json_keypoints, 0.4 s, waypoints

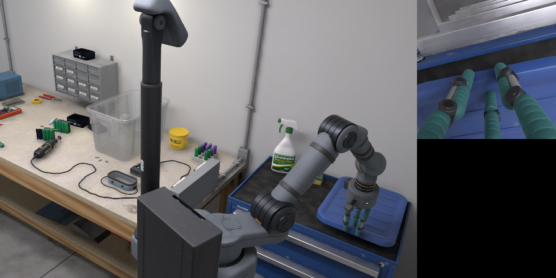R 624 -134 75, 16 4 -99, -71 70 -8, 35. Base. Camera -582 -592 956, 62 65 -44, 75 -66 8
{"arm": {"points": [604.7, -139.3, 193.8, 643.4, -152.9, 77.7, 604.5, -115.0, 73.1]}, "base": [0.0, 0.0, 0.000]}

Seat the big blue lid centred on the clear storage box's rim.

{"arm": {"points": [584.1, -102.2, 349.2, 622.7, -111.2, 233.7, 589.8, -79.8, 229.2]}}
